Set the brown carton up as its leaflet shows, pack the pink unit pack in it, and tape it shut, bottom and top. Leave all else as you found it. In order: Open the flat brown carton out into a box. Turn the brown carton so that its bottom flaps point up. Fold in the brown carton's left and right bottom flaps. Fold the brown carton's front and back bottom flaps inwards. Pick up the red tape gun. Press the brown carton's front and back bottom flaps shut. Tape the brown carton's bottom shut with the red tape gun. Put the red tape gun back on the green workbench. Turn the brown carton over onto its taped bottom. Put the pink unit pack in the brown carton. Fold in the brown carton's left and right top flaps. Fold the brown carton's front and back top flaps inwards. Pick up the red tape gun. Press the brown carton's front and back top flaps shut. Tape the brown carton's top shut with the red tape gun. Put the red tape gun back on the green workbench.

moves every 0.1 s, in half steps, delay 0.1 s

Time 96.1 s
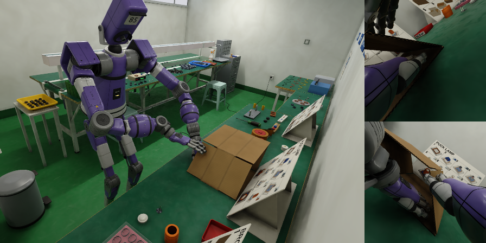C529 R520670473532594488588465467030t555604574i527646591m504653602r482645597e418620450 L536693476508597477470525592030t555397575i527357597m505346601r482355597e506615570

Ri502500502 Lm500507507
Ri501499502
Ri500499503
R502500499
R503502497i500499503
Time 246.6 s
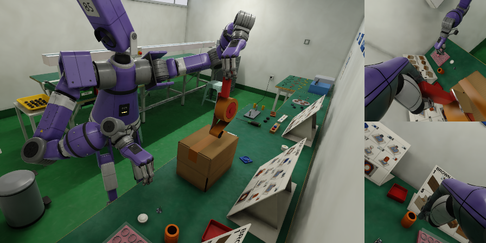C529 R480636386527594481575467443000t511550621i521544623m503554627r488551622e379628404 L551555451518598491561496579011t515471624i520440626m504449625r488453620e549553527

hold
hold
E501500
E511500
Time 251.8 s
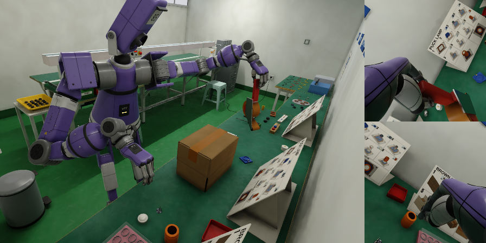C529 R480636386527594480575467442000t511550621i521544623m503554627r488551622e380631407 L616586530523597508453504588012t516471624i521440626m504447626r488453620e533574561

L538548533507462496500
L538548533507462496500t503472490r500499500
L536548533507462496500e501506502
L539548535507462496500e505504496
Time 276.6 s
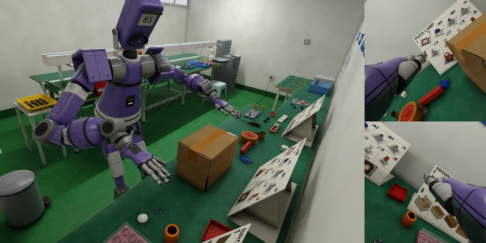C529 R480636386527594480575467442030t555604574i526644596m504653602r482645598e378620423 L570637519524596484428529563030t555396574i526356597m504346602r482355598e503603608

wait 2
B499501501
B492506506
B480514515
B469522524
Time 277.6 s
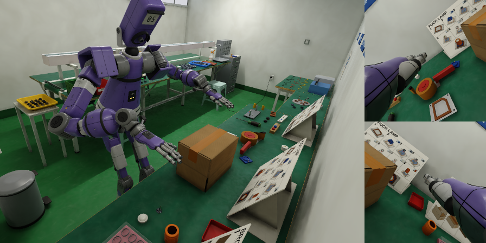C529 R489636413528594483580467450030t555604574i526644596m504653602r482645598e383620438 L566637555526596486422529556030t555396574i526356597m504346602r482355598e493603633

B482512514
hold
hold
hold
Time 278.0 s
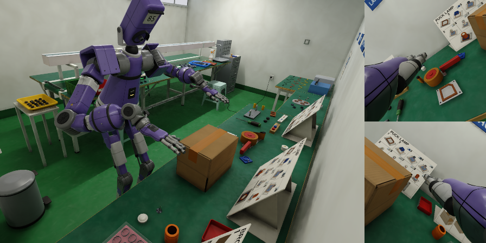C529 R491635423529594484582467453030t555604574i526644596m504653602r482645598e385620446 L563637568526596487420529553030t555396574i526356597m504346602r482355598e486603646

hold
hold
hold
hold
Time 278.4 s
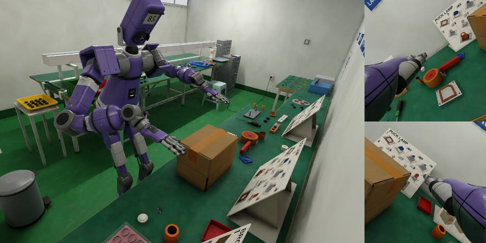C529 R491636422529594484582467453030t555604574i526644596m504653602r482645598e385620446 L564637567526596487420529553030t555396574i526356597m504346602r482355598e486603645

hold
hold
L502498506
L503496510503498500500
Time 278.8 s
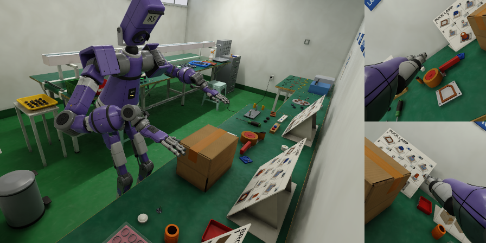C529 R491636422529594484582467453030t555604574i526644596m504653602r482645598e385620446 L564637567526596487420529553030t555396574i526356597m504346602r482355598e486603645

L507496515506498500500e505482506
L510492518506498500500e508474509
L512490524507498502500e509468511
L515488527508498501500e511466509
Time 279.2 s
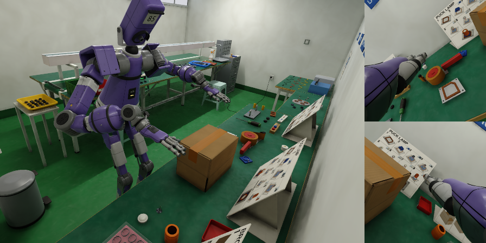C529 R491636422529594484582467453030t555604574i526644596m504653602r482645598e385620446 L565636570526596491419527553030t555396574i526356597m504346602r482355598e487600647

L516482525508498501500e516458507
L520478523511498501500e519458507
L520476520511498501500e522454505
L520474514510500502500e527450501
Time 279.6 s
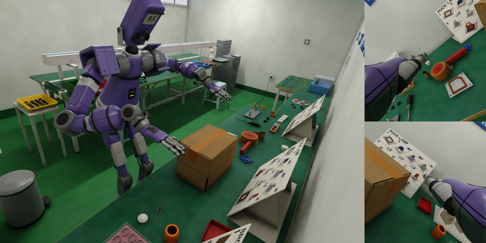C529 R491636422529594484582467453030t555604574i526644596m504653602r482645598e385620446 L569632576525597498418522553030t555396574i526356597m504346602r482355598e490592649

L521472506510502502500e531446500
L521470497510502502500e537446494
Re497498500 L520470486508504503500e542448488
L518468472507506505500e543450482
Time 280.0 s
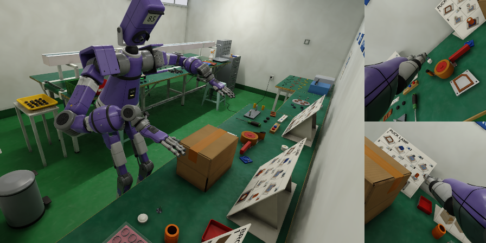C529 R491636422529594484582467453030t555604574i526644596m504653602r482645598e385620446 L573626577524597504419517556030t555396574i526356597m504346602r482355598e496581649

L515476459505508506500e549458474
L510476444505512506500e551466470
L504480434502516506500e551474464
Re498496501 L497486423501520507500e553480460
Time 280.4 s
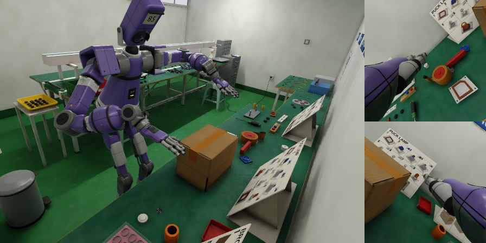C529 R491636422529594484582467453030t555604574i526644596m504653602r482645598e385620446 L576620567520598506423512562030t555396574i526356597m504346602r482355598e506572644

L490494414499522508500e553494457
L480502406496524511500
L475502406490522513500
L465508404489522518500e542516454
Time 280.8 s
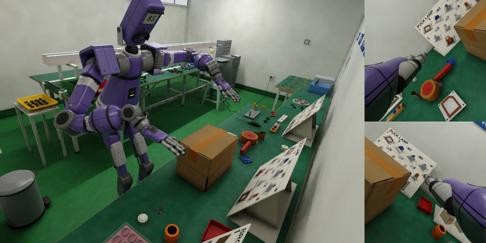C529 R491636422529594484582467453030t555604574i526644596m504653602r482645598e385619446 L573620548513599502433507574030t555396574i526356597m504346602r482355598e517570635

L459512409486520520500e538526455
L454516413483518523500e527562461
L454514421480516525500e520572462
L448524424475512532500e513586463
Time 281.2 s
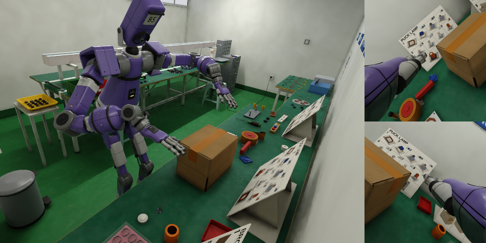C529 R491635422529594484581467453030t555604574i526644596m504653602r482645598e385620445 L565620530500600492443507582030t555396574i526356597m504346602r482355598e525575626

L448530434473510536500e502592469
L458514451472506532500e492580478
L467512468474500531500e481576484
L474516482475496532500e472576492
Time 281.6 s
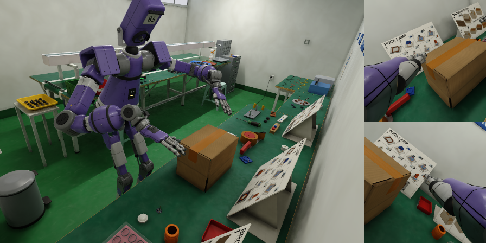C529 R491636422529594484582467453030t555604574i526644596m504653602r482645598e385620445 L554625517475593473446510584030t555396574i527356597m504346602r482355598e526592619

L483516496476492531500e465570499
L491520508476490531500e457572502
L498518520478486529500e451566508
L502522530479484528500e447558511
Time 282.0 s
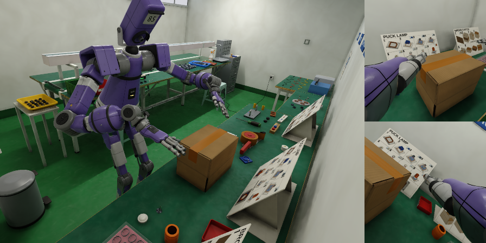C529 R491636422529594484582467453030t555604574i526644596m504653602r482645598e385619446 L550628516458579456439511578030t555396574i527356597m504346602r482355598e519607619

L505524540482482526500e444550514
L509526550484482524500e441542517
L510528555485482523500e442536518
L511528559487480519500e442530521
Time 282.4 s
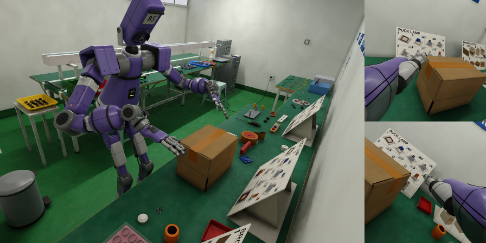C529 R491636422529594484582467453030t555604574i526644596m504653602r482645598e385619446 L551632525452564440427509568030t555396574i527356597m504346602r482355598e507618622

L510526560490480516500e446524520
L508524562492480515500e448516519
L507524560493482514500e452512518
L506520553495484510500e459508514
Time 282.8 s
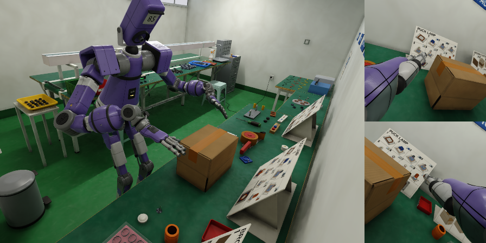C529 R491636422529594484582467453030t555604574i526644596m504653602r482645598e385619446 L553637537455553428417504555030t555396574i527356597m504346602r482355598e495624626

L505518549497486508500
L502514543498488507500
L500512534500492506500
L501508526498494504500
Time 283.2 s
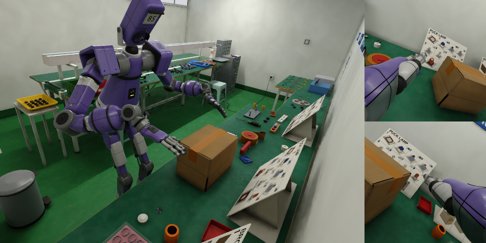C529 R491636422529594484582467453030t555604574i526644596m504653602r482645598e385619446 L554641547460549422411501546030t555396574i527356597m504346602r482355598e487625629

L500504513
L501502504
hold
L500500500
hold
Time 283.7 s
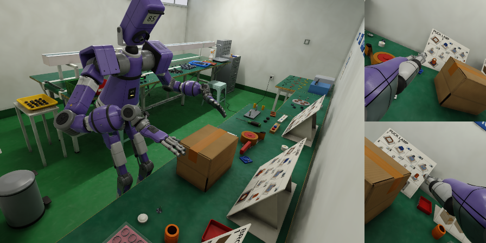C529 R491636422529594484582467453030t555604574i526644596m504653602r482645598e385619446 L554642550460548421411500545030t555396574i527356597m504346602r482355598e484625629

hold
Re511524516
Re521546534
Re529556546
Re534552549
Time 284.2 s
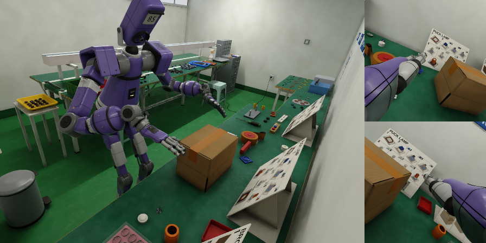C529 R491636422529594484582467453030t555604574i526644596m504653602r482645598e387624449 L554642550460548421411500545030t555396574i527356597m504346602r482355598e484625629

Re539550551
Re543546553
Re534532539
hold
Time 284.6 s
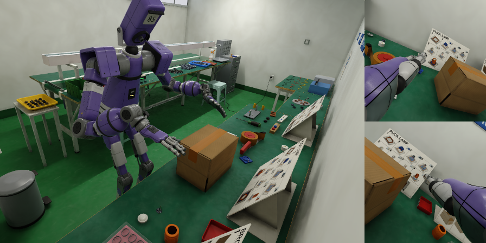C529 R491636422529594484582467453030t555604574i526644596m504653602r482645598e395634460 L554642550460548421411500545030t555396574i527356597m504346602r482355598e485625629

hold
R498504510513502494500 L494502490497500503500
R494508521527502485500 L487506479494500508500
R492510525534504481500 L485506473492500509500
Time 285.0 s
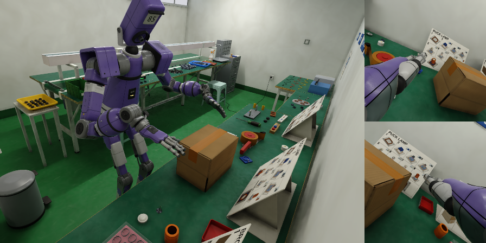C529 R491636424532594490580468450030t555604574i526644596m504653602r482645598e396636463 L553642548460546421411499545030t555396574i527356597m504346602r482355598e484626629

R492510525536504480500 L487506472491500508500
R492510525534504481500 L487506472491500508500
R492512525535504483500 L486506475491500508500
R494512526535504483500 L485506476491500508500
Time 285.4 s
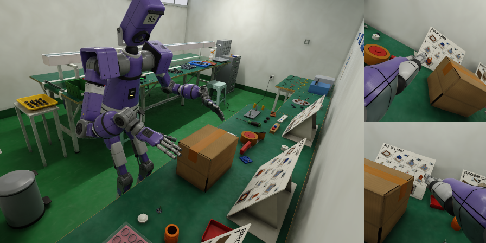C529 R490638430544589512574471440030t555604574i526644596m504653602r482645598e393640468 L550643542457538418411496545030t555396574i527356597m504346602r482355598e483629626

R494512526534504481500 L485506473491500508500
R494512526534502481500 L485506473492500509500
R491514526534502481500 L485506473492500509500
R492514525534504481500e495514544 L485506473491500508500
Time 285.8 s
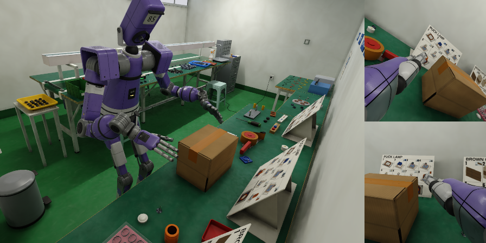C529 R489640436556577532570478432030t555604574i526644596m504653602r482645598e391642475 L547644537455530416411494546030t555396574i527356597m504346602r482355598e482631623

R494514526534504481500e499514545 L485506473491502508500
R494512526533504483500 L486506475491502508500
R492514528534504484500 L486506475492500509500
R492514528535502483500 L486506475492500509500
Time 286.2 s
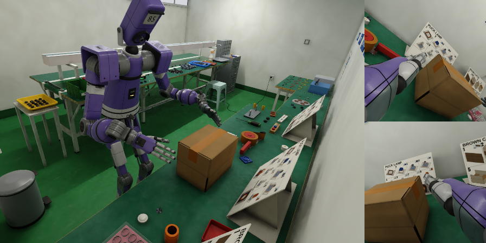C529 R488642442566559547565487425030t555604574i526644596m504653602r482645598e390645484 L544645531452522415412492547030t555396574i527356597m504346602r482355598e481634620

R495514528534502481500e485504534 L485506473492500507500
R495514528533504483500e475500526 L487506472492500507500
R493514529534504481500e478500529 L485506473491500508500
R493516529534504481500e474498525 L486506475492500509500
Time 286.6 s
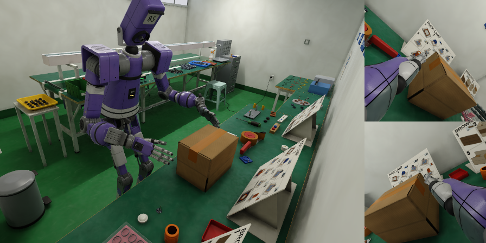C529 R486644449573537557562498422030t555604574i526644596m504653602r482645598e386646492 L541646525451514414413489548030t555396574i527356597m504346602r482355598e479637616

R496516530534504481500e477498525 L485506473492500509500
R501514528533502483500e484498521 L485506468491500508500
R511512528530502485500e492498515 L487506461492500507500
R535510525522502489500e499498496 L490504445495500504500
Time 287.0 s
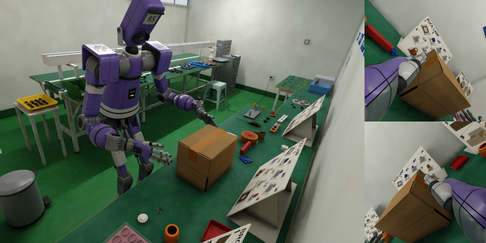C529 R486646455578512562561509421030t555604574i526644596m504653602r482645598e382646497 L538646519451505413413487548030t555396574i527356597m504346602r482355598e477640611

R555508521515502493500e518504487 L492504433497500503500
R565504518e531506484 L493502427
R561502519502500499500e526504475 L492500436
R547500521e518500482 L487498451
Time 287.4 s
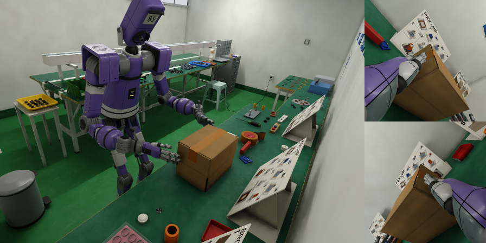C529 R498647460579503562561514422030t555604574i526644596m504653602r482645598e385646495 L537647505450503413414487549030t555396574i527356597m504346602r482355598e479643604

R528500518 L484500469
R515498511 L490500485500500500500
Lm500499499
Ri500499501
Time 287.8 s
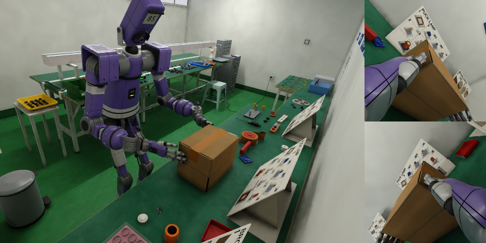C529 R503647462579503561560513421031t555604574i526644596m504655599r482646597e388646493 L535647500451503413414487548031t555396574i527356596m505344599r482355597e479644600

Rm500498503 Lm500501501
R501498504503498500500i501500500 L499498498501502502500i500501501
R503490503505498503500i501499500m500497504 L499490498504502505500m500502502
R504480502508496509500i501500499r500501499 L500480497506502510500m500503503
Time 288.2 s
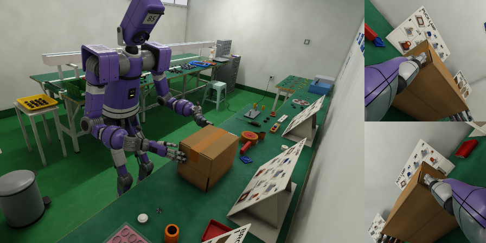C529 R503647462579503561560515421030t555604574i527644597m504655600r482646597e388647494 L535647499451503413413486548031t555396574i527356596m505344599r482354597e479644600

R507468499512496514500i500500499r500499500 L502470493510502515500m500504504
R510462497516496518500i500501498r500499500 L505462490516502518500i500501502m500505505
R513454494521496521500i501501497 L508454488521504524500
R516448491525498526500i501501497m501497504 L511446485523504527500
